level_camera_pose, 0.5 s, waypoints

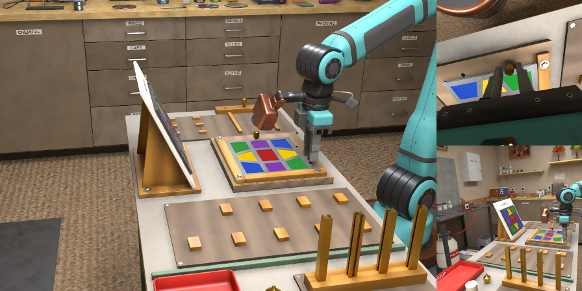R 232 545 1171, 0 100 0, 20 0 -98, 26. Camera 571, 1 41 91, 100 -1 0
R558636543500600500520500402026

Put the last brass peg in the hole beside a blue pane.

R557631546500600500520500402029
